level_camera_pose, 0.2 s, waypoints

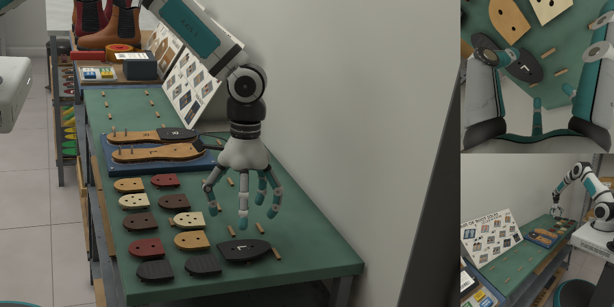R 69 563 956, 5 99 -14, 96 0 29, 101, tips 0 -58 147, 112 -36 130, 35 48 147, -34 48 147, -113 -37 129. Base. Camera 641, 3 42 91, 100 -8 0
R517641489505599486596500529101t500500500i500500500m500500500r500500500l500500500 B500500500

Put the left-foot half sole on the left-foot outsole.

R520644483506599485596499529101i502499499l501500500
